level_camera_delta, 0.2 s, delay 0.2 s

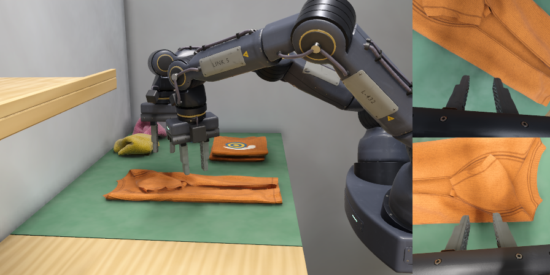R -119 314 1116, -2 100 -9, -99 -1 12, 34. L -31 318 964, 4 99 12, 93 -8 36, 35. Base. Camera 1192, 0 25 97, 100 2 0

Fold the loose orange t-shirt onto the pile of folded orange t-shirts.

R498502490501500500500 L441499490496531505500 B500500500
